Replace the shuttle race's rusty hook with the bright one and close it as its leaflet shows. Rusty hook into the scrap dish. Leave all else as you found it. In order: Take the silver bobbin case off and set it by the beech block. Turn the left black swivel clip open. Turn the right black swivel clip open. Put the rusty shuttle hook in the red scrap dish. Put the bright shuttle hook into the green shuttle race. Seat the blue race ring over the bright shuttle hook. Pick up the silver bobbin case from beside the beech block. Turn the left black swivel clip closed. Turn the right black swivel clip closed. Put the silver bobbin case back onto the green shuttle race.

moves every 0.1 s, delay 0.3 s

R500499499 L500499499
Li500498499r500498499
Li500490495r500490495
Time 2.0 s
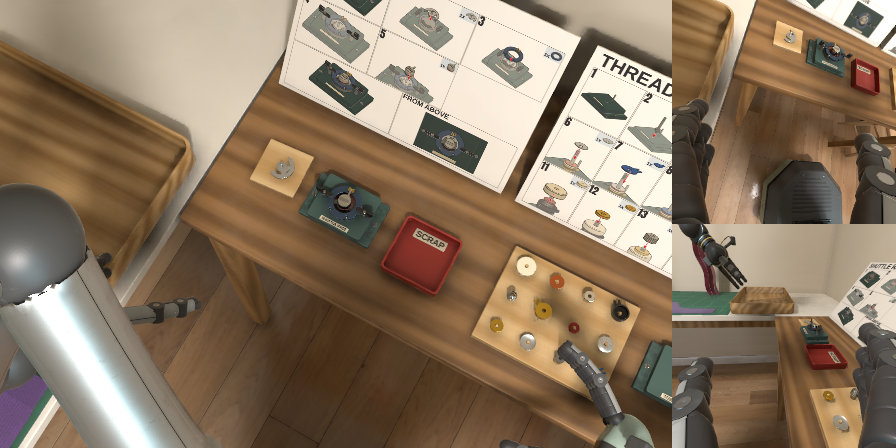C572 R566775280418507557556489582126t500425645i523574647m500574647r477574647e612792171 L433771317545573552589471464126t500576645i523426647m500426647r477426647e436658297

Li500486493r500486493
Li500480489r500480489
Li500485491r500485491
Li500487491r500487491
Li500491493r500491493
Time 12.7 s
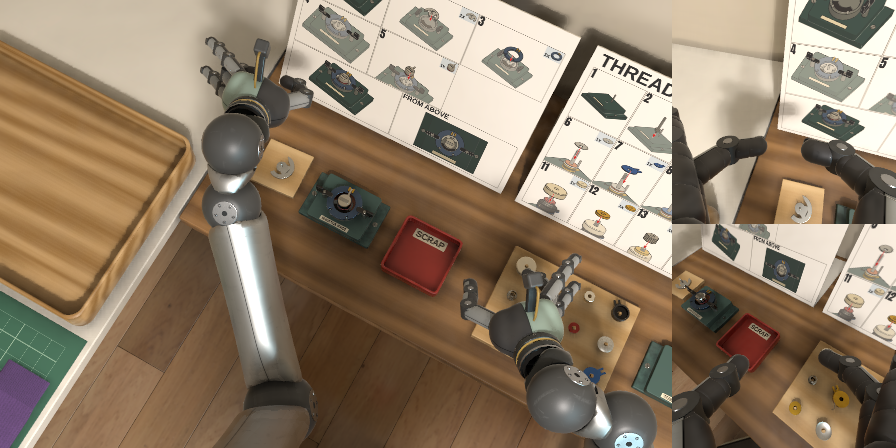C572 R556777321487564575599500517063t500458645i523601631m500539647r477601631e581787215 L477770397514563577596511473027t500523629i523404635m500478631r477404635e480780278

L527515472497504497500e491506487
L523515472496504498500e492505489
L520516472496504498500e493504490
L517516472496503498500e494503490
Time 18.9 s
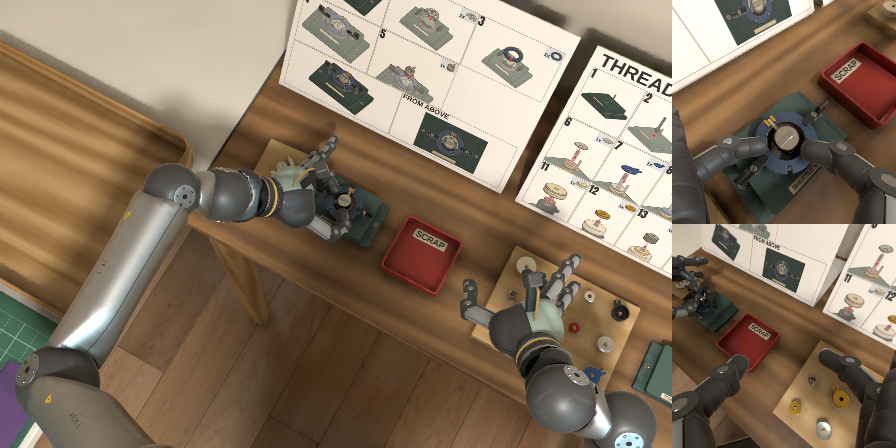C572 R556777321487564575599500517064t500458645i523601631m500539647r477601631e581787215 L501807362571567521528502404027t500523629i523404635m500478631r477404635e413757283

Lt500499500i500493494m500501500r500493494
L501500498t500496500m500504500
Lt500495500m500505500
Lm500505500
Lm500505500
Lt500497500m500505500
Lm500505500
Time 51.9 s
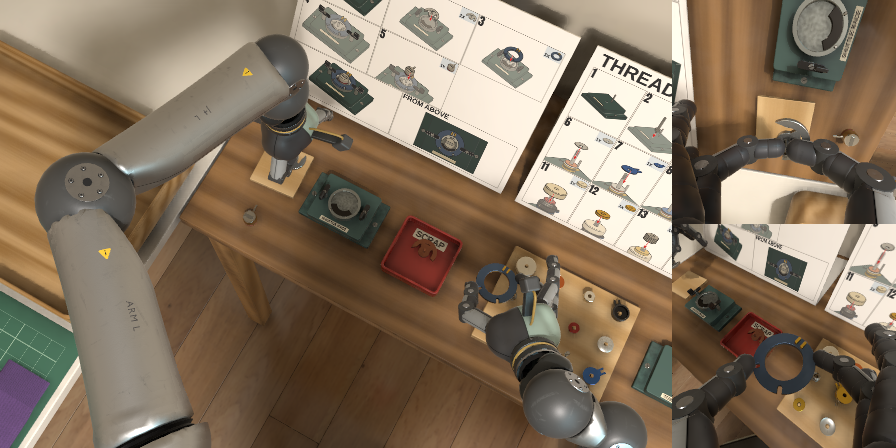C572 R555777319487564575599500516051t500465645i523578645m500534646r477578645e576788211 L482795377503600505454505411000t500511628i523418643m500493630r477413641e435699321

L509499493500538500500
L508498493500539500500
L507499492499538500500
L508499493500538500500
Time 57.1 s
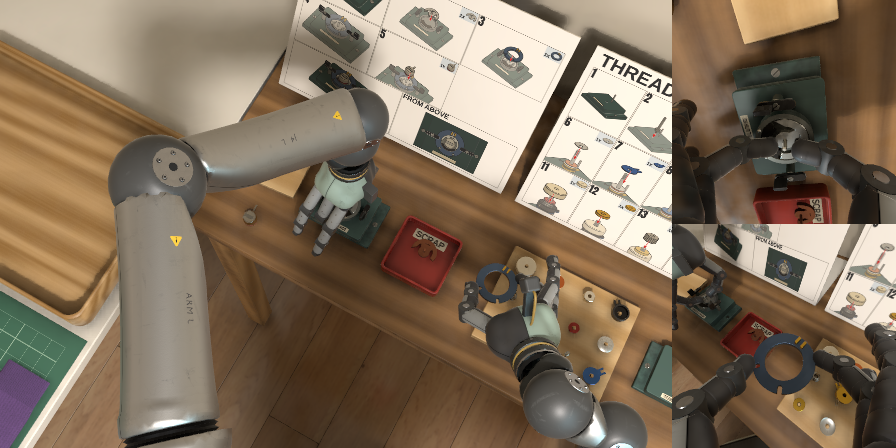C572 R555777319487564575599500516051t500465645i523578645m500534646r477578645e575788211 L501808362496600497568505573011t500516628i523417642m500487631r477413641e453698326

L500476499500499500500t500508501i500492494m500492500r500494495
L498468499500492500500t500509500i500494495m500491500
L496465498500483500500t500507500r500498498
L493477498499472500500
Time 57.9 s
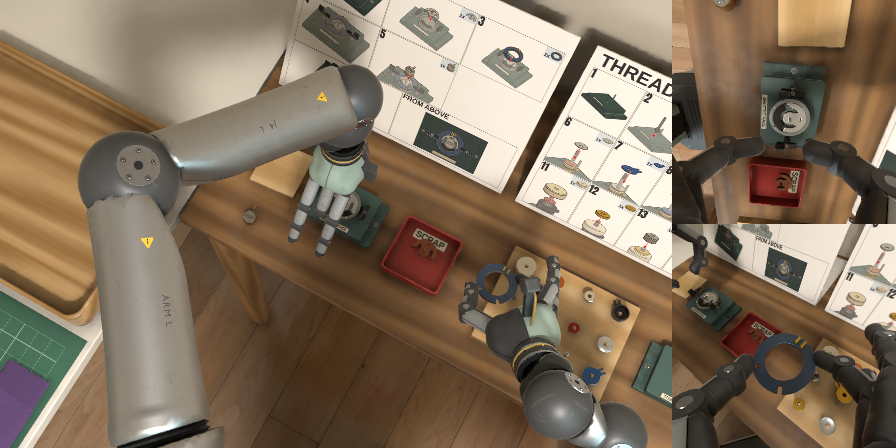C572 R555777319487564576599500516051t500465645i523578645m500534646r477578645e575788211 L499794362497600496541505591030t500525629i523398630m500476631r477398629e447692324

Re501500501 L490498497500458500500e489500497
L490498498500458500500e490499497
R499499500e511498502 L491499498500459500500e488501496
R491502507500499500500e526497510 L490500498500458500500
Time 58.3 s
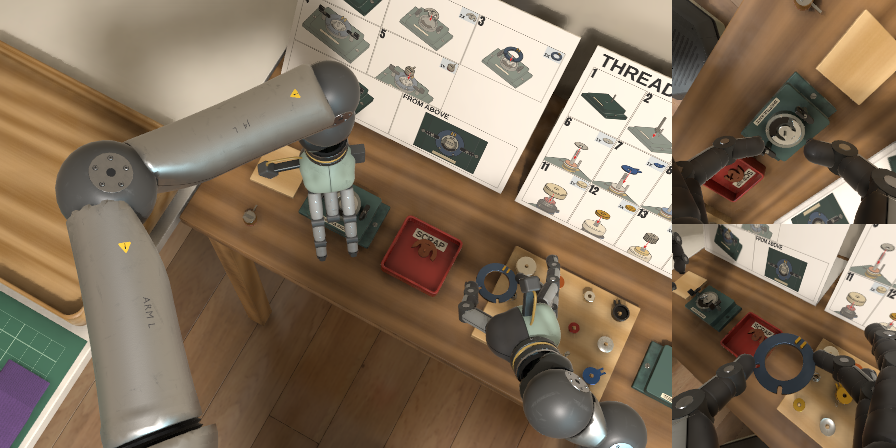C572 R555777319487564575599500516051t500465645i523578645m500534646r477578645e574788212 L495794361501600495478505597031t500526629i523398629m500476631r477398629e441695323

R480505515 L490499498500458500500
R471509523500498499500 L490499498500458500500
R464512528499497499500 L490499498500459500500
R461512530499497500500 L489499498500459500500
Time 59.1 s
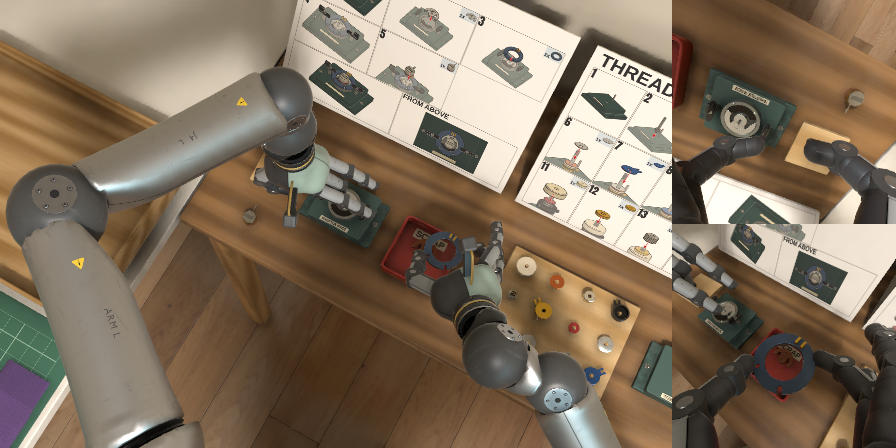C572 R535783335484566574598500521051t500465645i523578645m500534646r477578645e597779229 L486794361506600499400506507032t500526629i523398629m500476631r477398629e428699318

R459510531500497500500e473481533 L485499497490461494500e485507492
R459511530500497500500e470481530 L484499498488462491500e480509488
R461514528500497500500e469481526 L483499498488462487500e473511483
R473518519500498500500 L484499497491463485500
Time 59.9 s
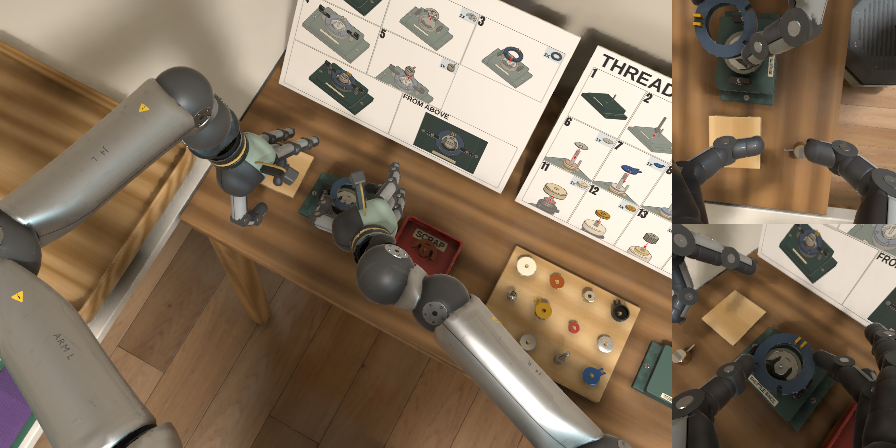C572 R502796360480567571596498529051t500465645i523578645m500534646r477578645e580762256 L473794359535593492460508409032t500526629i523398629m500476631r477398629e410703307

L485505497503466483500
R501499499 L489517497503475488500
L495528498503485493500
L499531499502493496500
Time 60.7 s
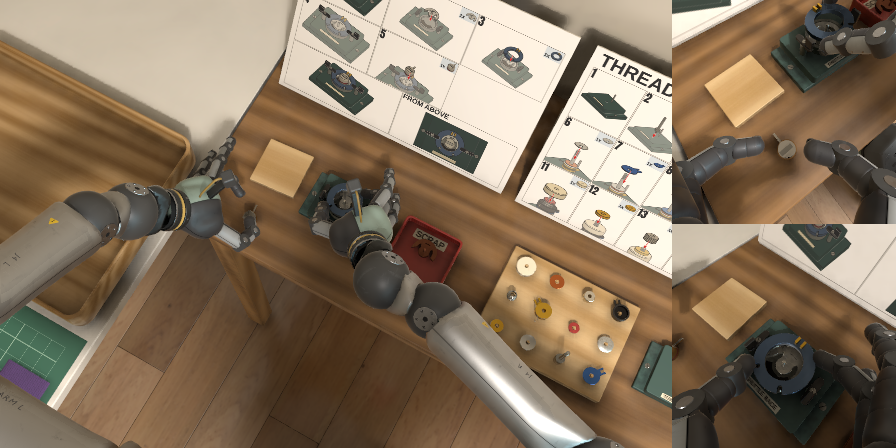C572 R502804360479567571595498530051t500465645i523578645m500534646r477578645e578763256 L464806359560574531537508408032t500526629i523398629m500476631r477398629e389707281

L501498498
hold
hold
hold
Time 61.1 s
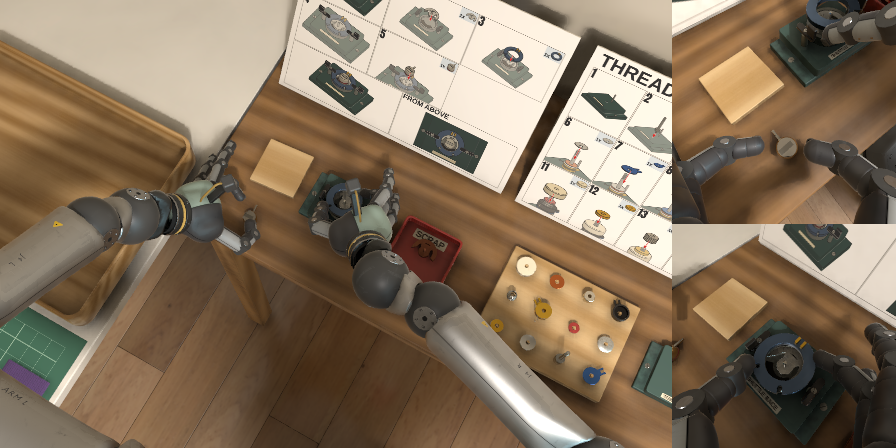C572 R501804360479567571595498530051t500465645i523578645m500534646r477578645e578763256 L464808359560574531537509408032t500526629i523398629m500476631r477398629e390708282

L501499499
hold
R501499499
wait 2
R500500499501500500500 L501498499
R500502498503500500500
R501503498504500500500
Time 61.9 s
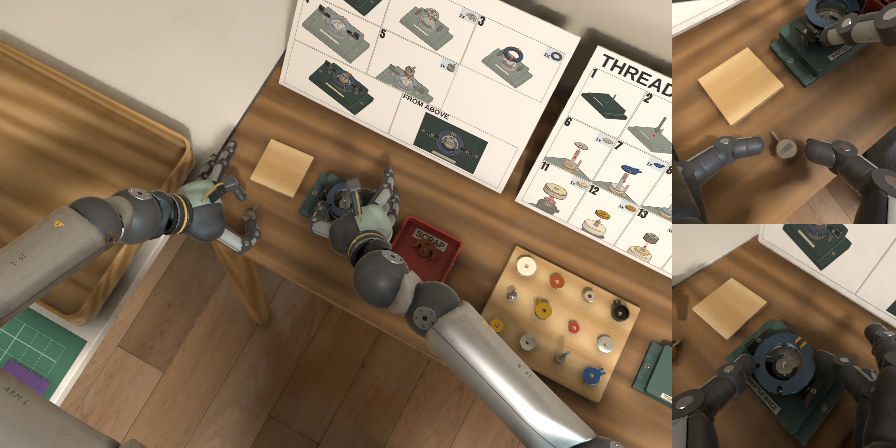C572 R501804360479567571595498530051t500465645i523578645m500534646r477578645e578763256 L464808359560574531537509408032t500526629i523398629m500476631r477398629e390708283

R501503498503500500500
R501502498
R501501498 L500499499
R501501498
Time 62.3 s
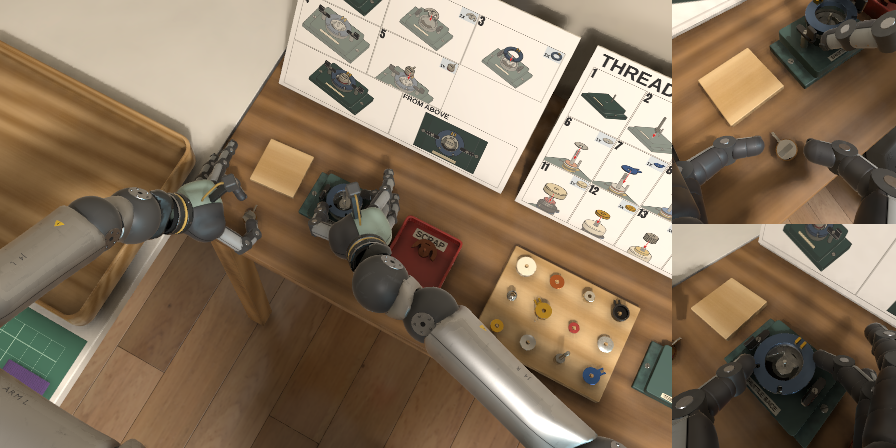C572 R501805360479564574595497530051t500465645i523578645m500534646r477578645e579763256 L464808359560574531537509408032t500526629i523398629m500476631r477398629e390708283

R500501499
R500501499
R500501499
R501501498
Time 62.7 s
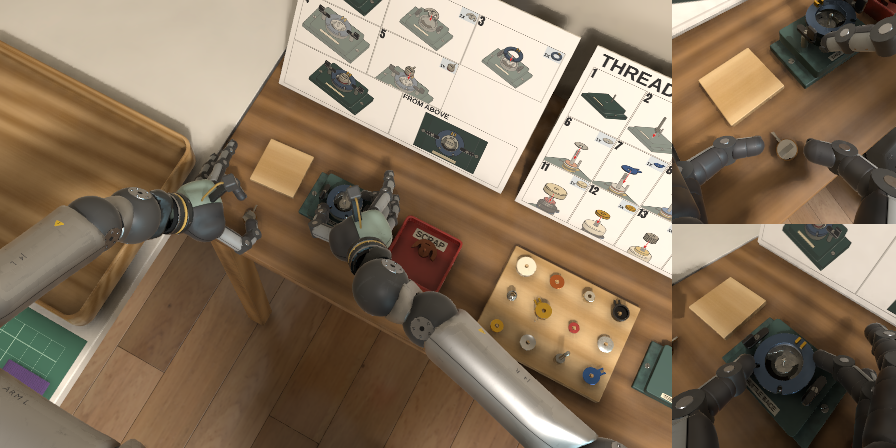C572 R502806360479564574595497530051t500465645i523578645m500534646r477578645e580763255 L464808359560574531537509408032t500526629i523398629m500476631r477398629e390708283

R501501498
R501501499
hold
R500498499
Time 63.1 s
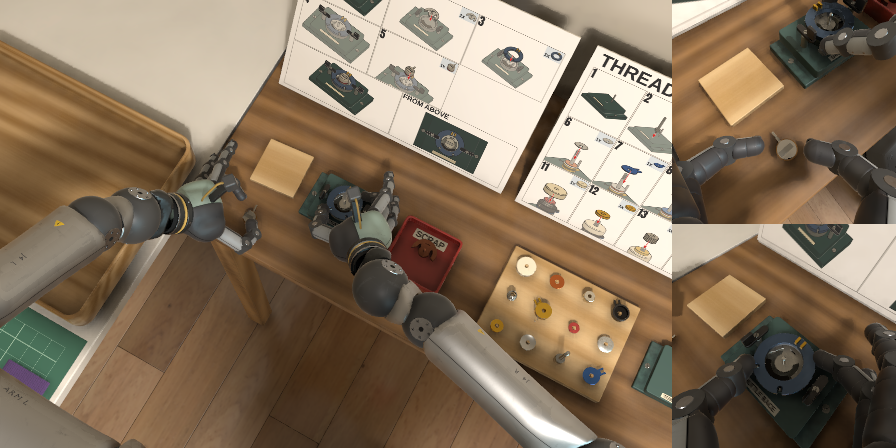C572 R501807360479564574595497530051t500465645i523578645m500534646r477578645e579763255 L464808359560574531537509408032t500526629i523398629m500476631r477398629e390708283

hold
hold
hold
hold
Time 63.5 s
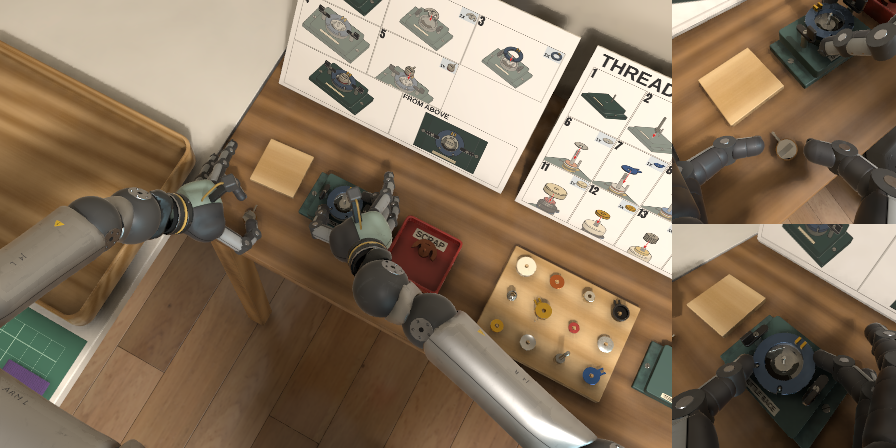C572 R502807360479564574595497530051t500465645i523578645m500534646r477578645e579763255 L464808359560574531537509408032t500526629i523398629m500476631r477398629e390708283

hold
Rt500505499m500490498 L500506498500501500500
Rt500501500m500499500 L499512498500502500500
Rt500499500m500501500 L499513499500502500500
L499510499t500497500m500502500
R501497499t500499500m500501500 L501505498t500494500m500505500
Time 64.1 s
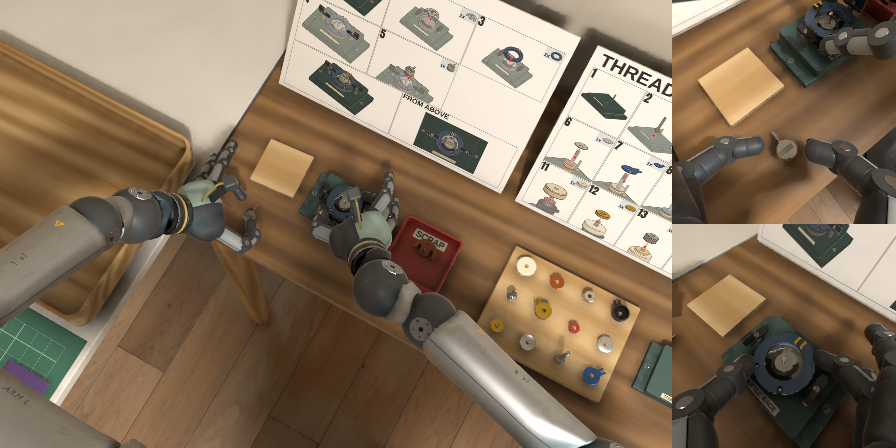C572 R501807360479564574595497530052t500465645i523578645m500534647r477578645e579763255 L464809359560574530537509407032t500526629i523398629m500476631r477398629e391709283

R501494498t500499500i500502499r500502499 L500501498
R501486498t500495500i500503499m500505500r500503499 Lm500505500
R503481499500500499500t500494500i500514493m500504500r500514492 Lm500505500
R508483502500501497500t500496500i500517491r500514492 Lt500498500m500505500
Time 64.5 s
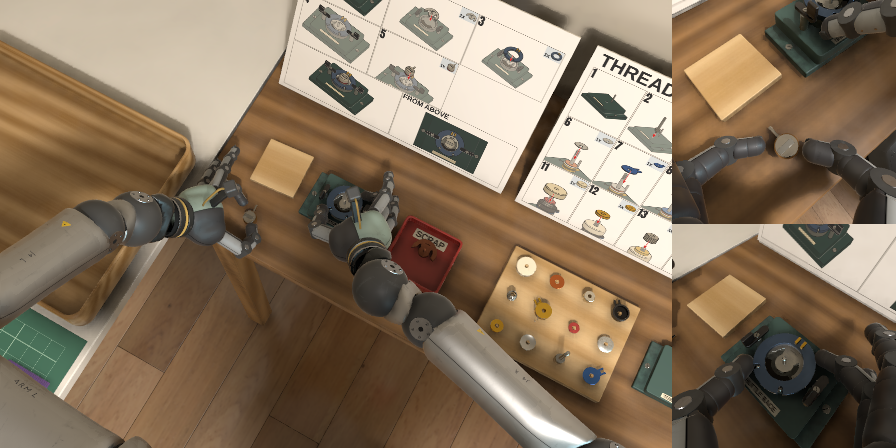C572 R501807360479564574595497530055t500463645i523578645m500536647r477578645e579763255 L464814359561574529535508407028t500523629i523398629m500478631r477398629e392710285

R512488503501502496500i500515490r500513491 Lt500497500m500505500
R509494502i500511492r500512491 Lt500496500m500505500
Ri500508493r500510492 Lt500496500m500505500
Lt500498498i500501501m500505497r500501501
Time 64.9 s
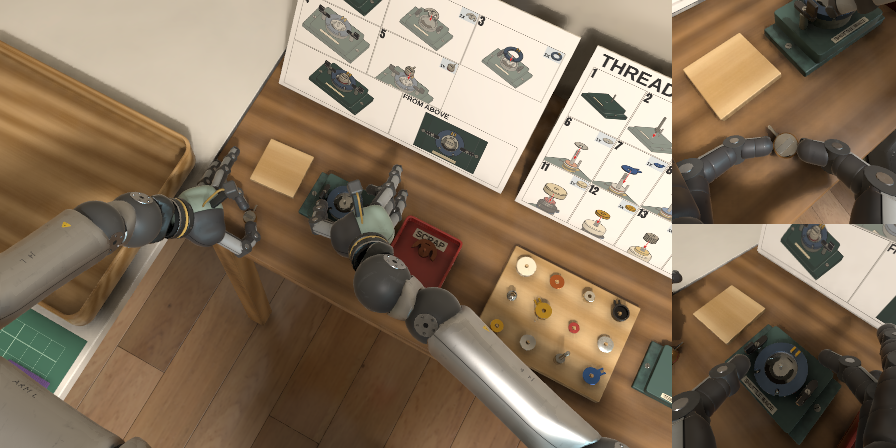C572 R503801361481564574596495529063t500458645i523589639m500539647r477588640e580763256 L464814359560574529535508407018t500520629i523398629m500484631r477398629e392710285

Ri500502498r500504497 Lt500495496i500505504m500511493r500504504
Ri500504496 Lt500492494i500506505m500515490r500506505
Ri500504496r500501499 Li500506505m500514491r500506505
Lt500490494i500506505m500515491r500506505
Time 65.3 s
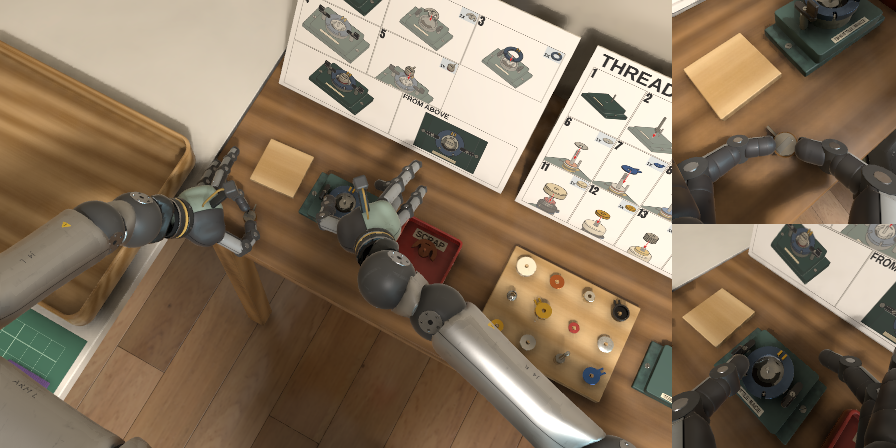C572 R505799361483564575596493528064t500458645i523599632m500540647r477600631e581762256 L464814359560574529535508407015t500518630i523398629m500486632r477398629e392710285

Li500507505r500506505
Li500507505r500507505
Li500507504
Ri500504496 Li500507504
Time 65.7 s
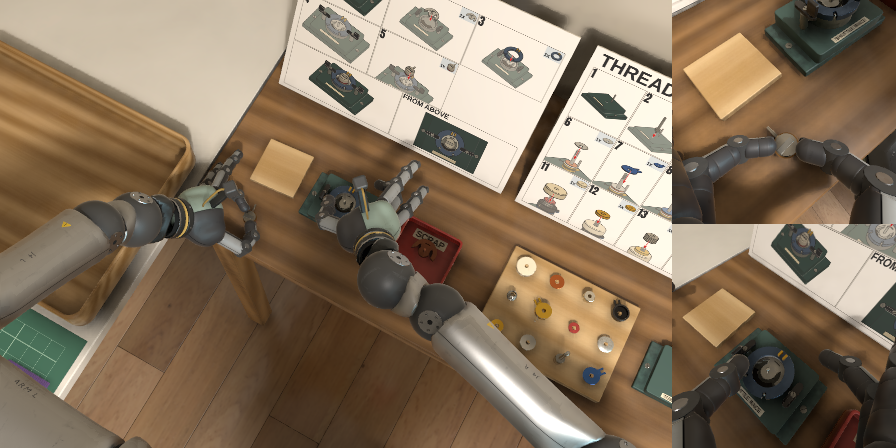C572 R505799362483564575596493528064t500458645i523599633m500540647r477602629e581762256 L464814359560574529535508407015t500519629i523404635m500486631r477404635e392710285

Li500507504r500504503
Li500507504r500505503
Li500507503r500504502
R500502499i500504496 L500493498r500501501
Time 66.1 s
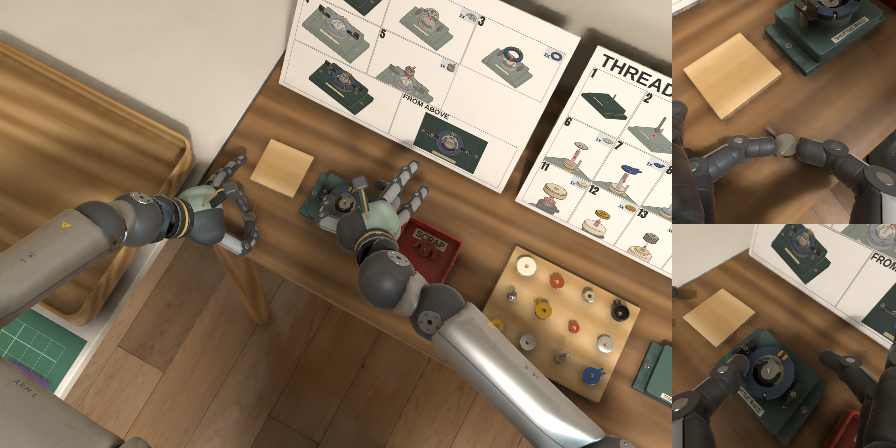C572 R505799361483564575596493528064t500458645i523598633m500540647r477602629e581762256 L464814359560574529535508407015t500519629i523413640m500486631r477410639e392710285

R500507499 L500483498i500503501r500503502
R499507500i500506494 L500474501r500504502
R497503502 L501469503r500501500
R495500504 L501471508500501500500r500501500
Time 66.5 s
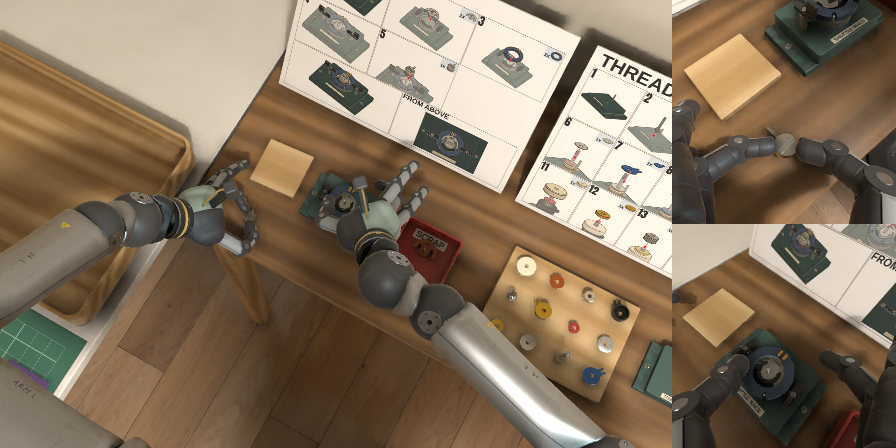C572 R505800362483564575596493528064t500458645i523598633m500540647r477602629e581762256 L464813359560574529535509407015t500519629i523421644m500486631r477413641e392710285

R494499504i500504496 L502477517500502500500r500502501
R494499505 L503484525500502500500r500504502
R495499505e492493507 L503489529500503500500
R495499505 L503493529500503500500
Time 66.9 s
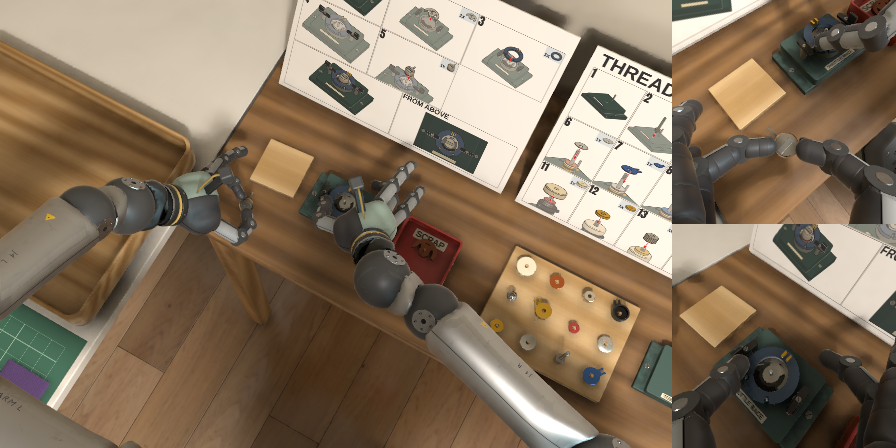C572 R504802363483564575596493528063t500459645i523599632m500540647r477602629e579762257 L464801361560574529535509407015t500519629i523422645m500486631r477415642e389707281

R495498504t500499500 L503493529500502500500r500503501
R497498503i500504496 L502494527500502500500
R500499503 L502494524501502500500
R500495501 L502495517
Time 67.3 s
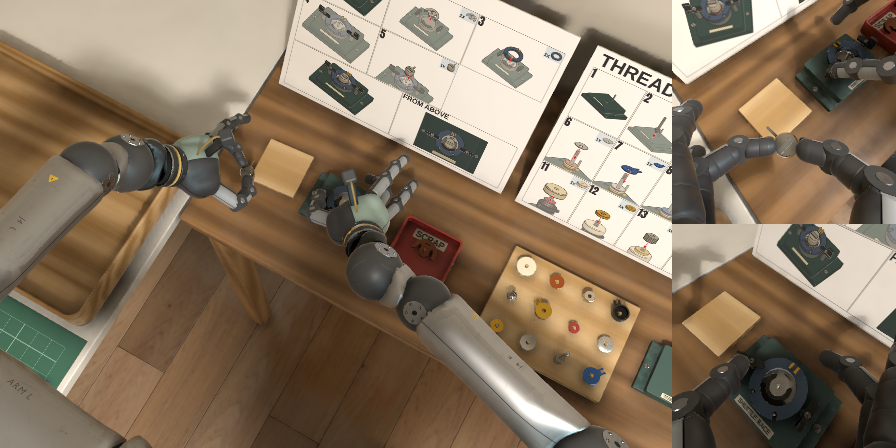C572 R501802365483564575596493528063t500459645i523598633m500540647r477602629e576759259 L465797373562574527531508405015t500519629i523422645m500486631r477419644e394708289

R500488497
R508486492i500504496
R520490486t500501500
R530496483e528509489
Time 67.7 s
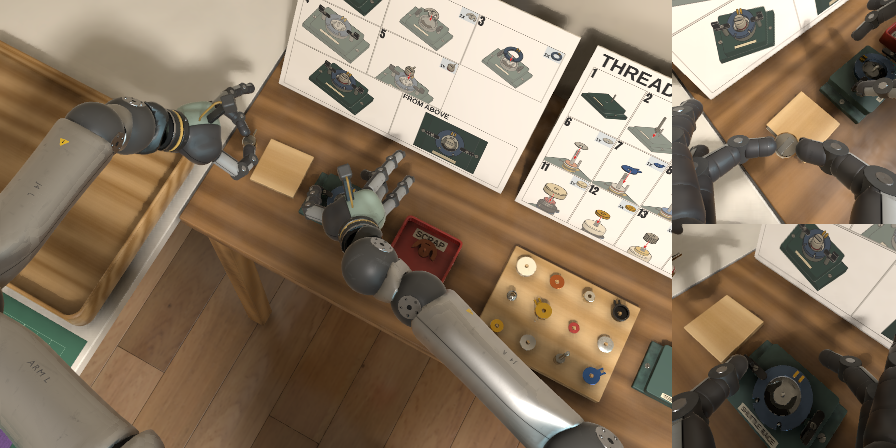C572 R500802367482564575596493528065t500457645i523598633m500540647r477602629e574759260 L465795384563574525528509404015t500519629i523422645m500486631r477421645e400710296

R533502482e530509487
R526507487i500504496 L501499499
R512512493
R503510496
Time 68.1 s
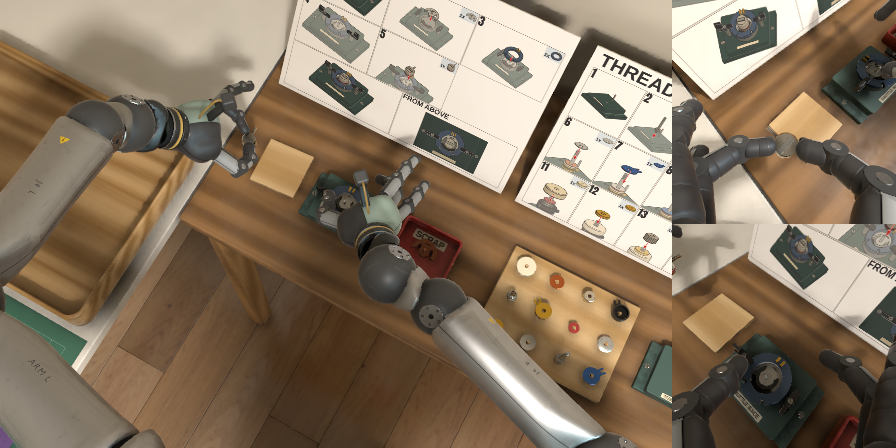C572 R507798362483564575596493528064t500458645i523598633m500540647r477602629e583762256 L465794384562574526528509405015t500519629i523422645m500486631r477421645e400710296

R504505493
R506501491i500504496
R508500491
R508499493
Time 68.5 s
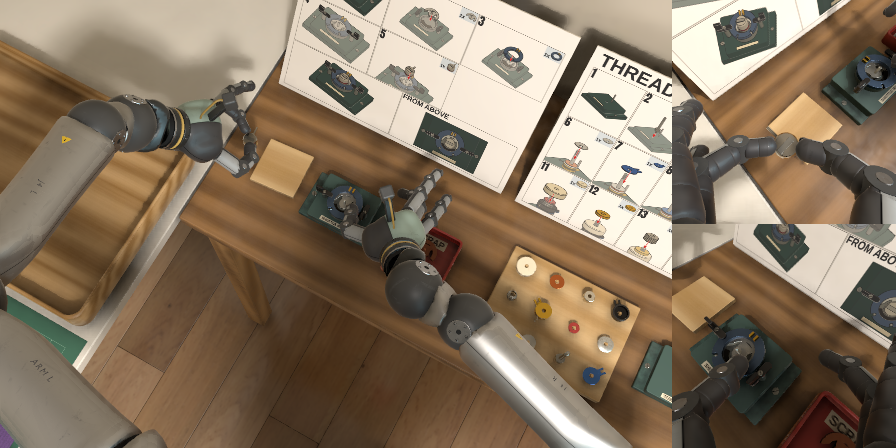C572 R515802359483564575596493528064t500458645i523598633m500540647r477602629e589764252 L465795384562574526528509405015t500519629i523422645m500486631r477421645e400710296

R508499495
R508499497t500501500i500504496
R507499499
R506499500t500502500
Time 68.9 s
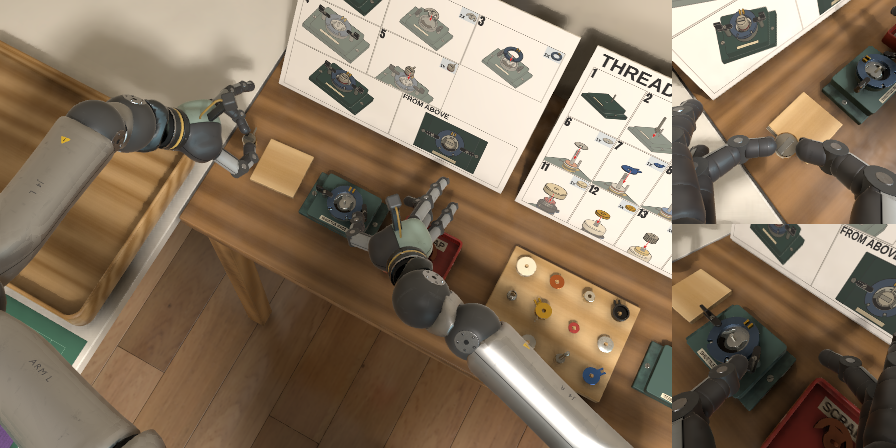C572 R517802356483564575596493528065t500458645i523597634m500540647r477602629e592766250 L465795384562574526528509405015t500519629i523422645m500486631r477421645e400710296

R504499500
R501496499i500504497
R498490497e499497504
R498482494t500503500e500498503
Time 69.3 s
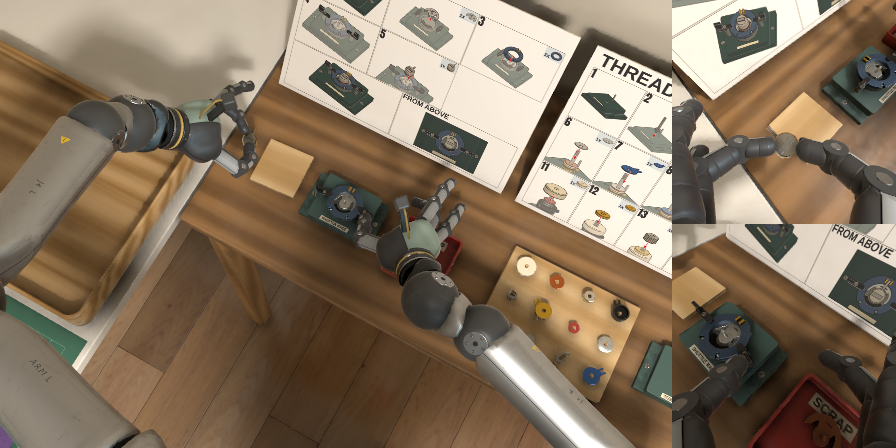C572 R520802355483564575596493528065t500457645i523597634m500540647r477602629e594766249 L465795384562574526528509405015t500519629i523422645m500486631r477421645e400710296

R502477491t500501500i500504496e501500499
R504481492e501501498
R502490496t500499500i500504497
R500497498i500502498
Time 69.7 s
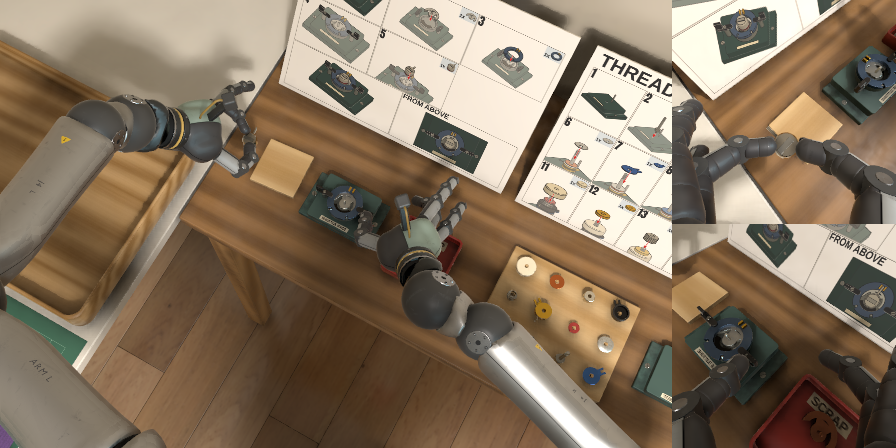C572 R520798355483564575596493528063t500459645i523599632m500540647r477602629e595766249 L465795384562574526528509405015t500519629i523422645m500486631r477421645e400710296

Ri500504497
hold
Ri500501499
R502498498 L502498498500501500500
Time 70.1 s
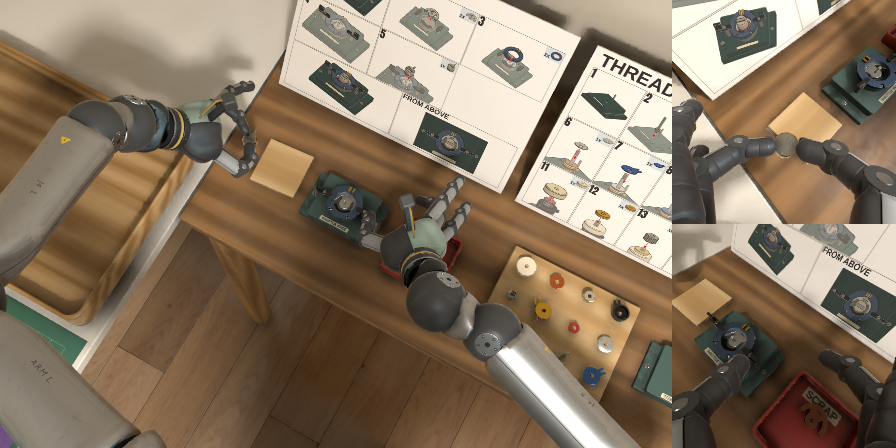C572 R521794353483564575596493528063t500459645i523601631m500540647r477602629e595766248 L465795384562574526528509405015t500519629i523422645m500486631r477421645e400710296

R508495491i500501499 L510498493
R515492483499501501500 L520499487
R523488476499503502500 L530499481e500498500
R528485471500503502500e517511476 L537498477500501500500
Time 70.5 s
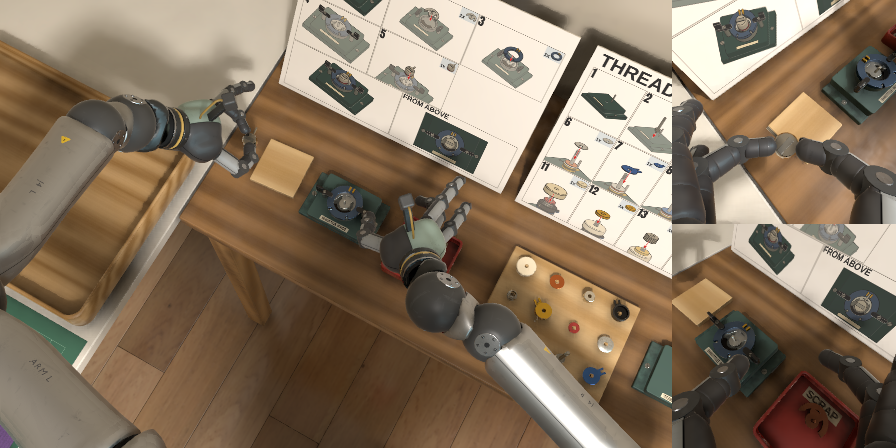C572 R521794353483564575596493528064t500459645i523601631m500540647r477602629e596766248 L465795384563574525528509404015t500519629i523422645m500486631r477421645e400710296

R530485468500503502500e515512473 L540497476
R531485468499503502500e508515469 L540499475500501500500
R531484468499503502500e499519466 L540500475500501500500
R530483468500503502500e482525461 L540500476500502500500
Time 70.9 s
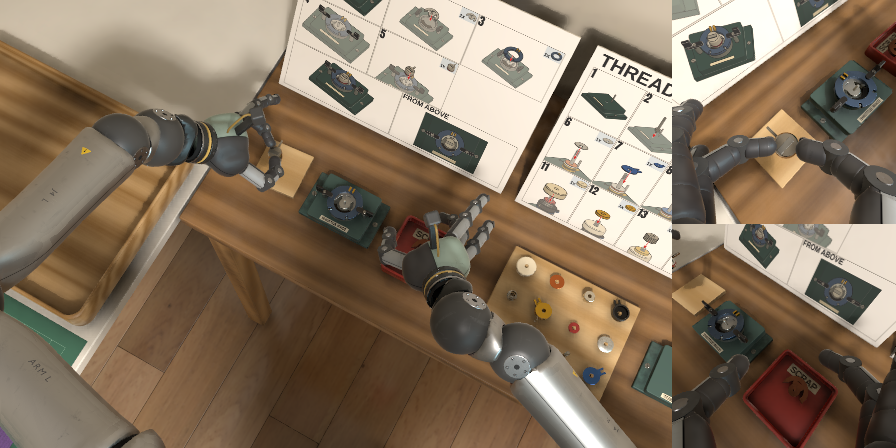C572 R530789343484564575597495525064t500459645i523601631m500540647r477602629e602771239 L477794377563574524527509404015t500519629i523422645m500486631r477421645e400709296

R528484469500503502500e466527461 L535503479
R527485471499503502500e452525467 L528507483
R522488478500503501500e448516476 L514513490
R516492484500502501500e449511486 L505516495
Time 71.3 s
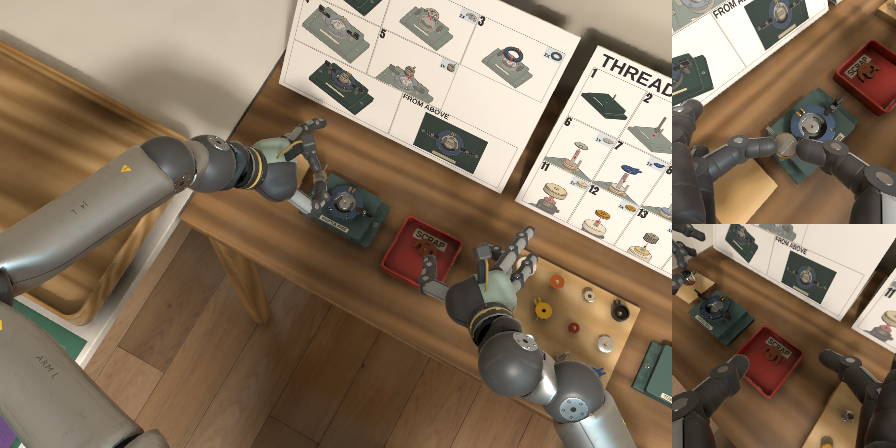C572 R544782330485564576598498521064t500458645i523601631m500540647r477602629e602779223 L495795367563574523525509404015t500519629i523422645m500486631r477421645e402711298

R509495491e466504496 L500510499
R503498497499501500500e488500501
Re499499502
hold
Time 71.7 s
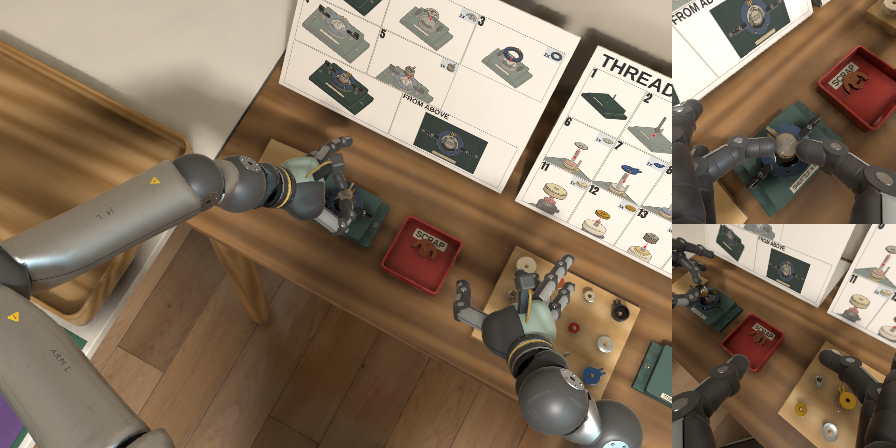C572 R554777320487564576598500517064t500458645i523601631m500540647r477602629e580788211 L503800363563574523525509404015t500519629i523422645m500486631r477421645e405713301

hold
L500500499500503500500
L499501499500506500500
L500501499
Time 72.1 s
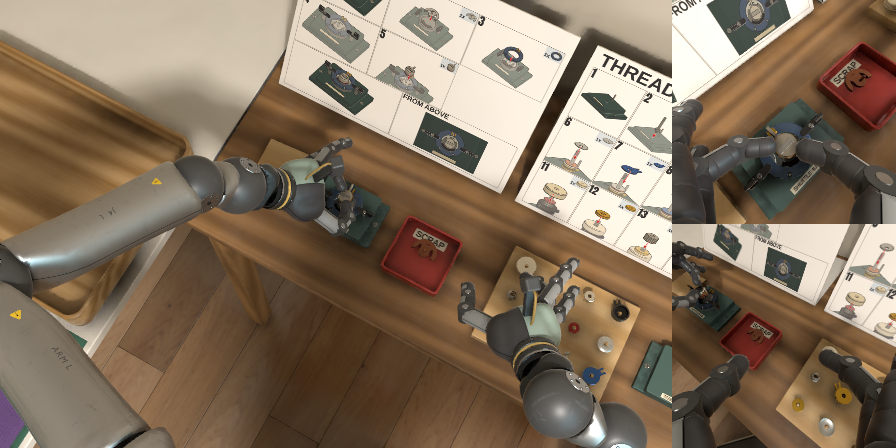C572 R555777319487564576599500516064t500458645i523601631m500540647r477602629e577788211 L503801363563574523525508403015t500519629i523422645m500486631r477421645e405713301

L501501499
hold
L499499499
L499500498
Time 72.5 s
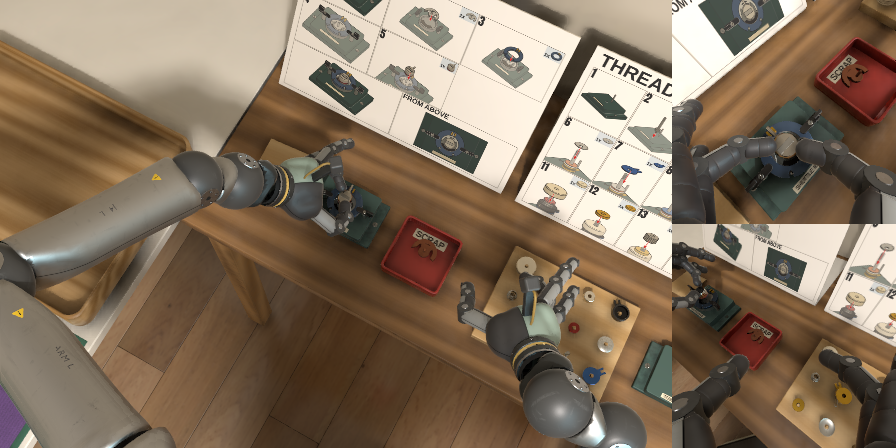C572 R555777319487564575599500516064t500458645i523601631m500540647r477602629e577788211 L503802363564574519520508402015t500519629i523422645m500486631r477421645e406713302

hold
L501499498
hold
L502499499
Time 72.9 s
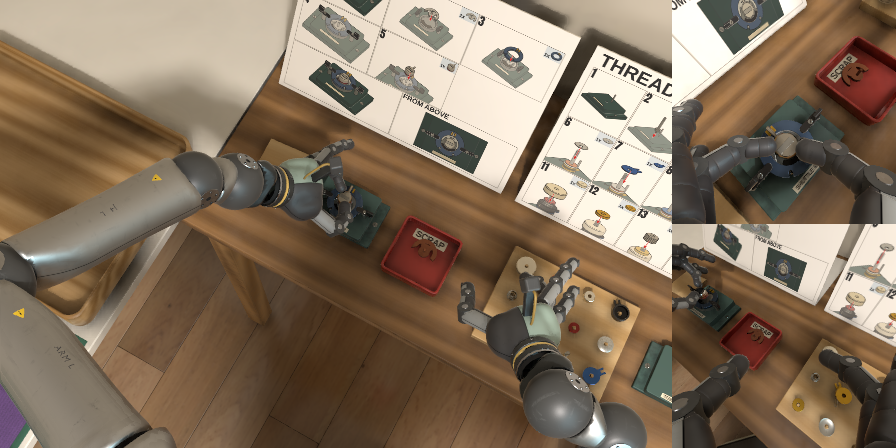C572 R555777319487564576599500516064t500458645i523601631m500540647r477602629e577788211 L502802363564574519520508402015t500519629i523422645m500486631r477421645e406714302

hold
L501499500
hold
L500500499
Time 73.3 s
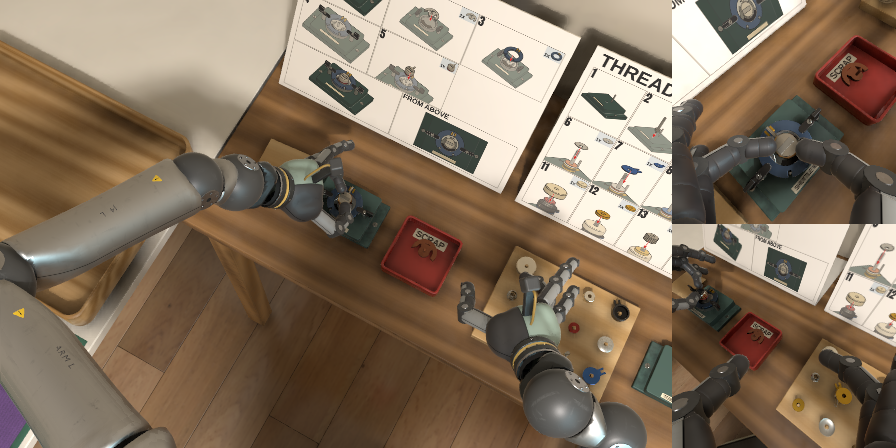C572 R555777319487564576599500516064t500458645i523601631m500540647r477602629e577788211 L503803362564574519520508402015t500519629i523422645m500486631r477421645e406714302

L500501498
L500502498
L501502499
L501502499
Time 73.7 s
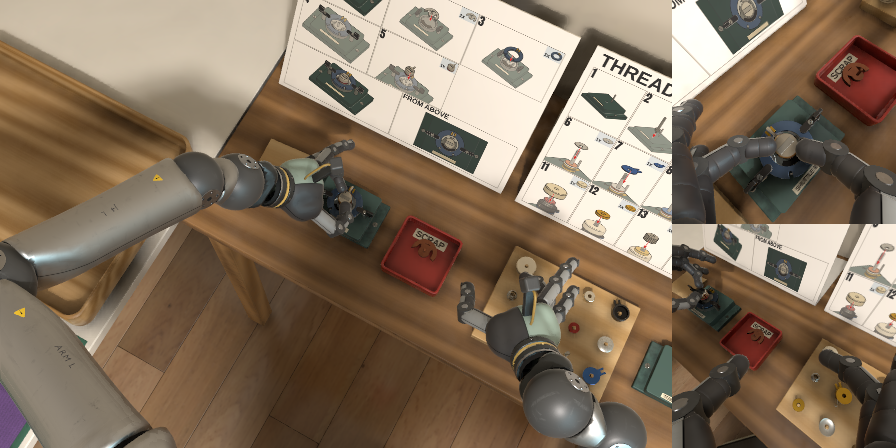C572 R555777319487564576599500516064t500458645i523601631m500540647r477602629e577788211 L503803363564574519520508402015t500519629i523422645m500486631r477421645e406714302

L500502498
hold
L501500499
hold
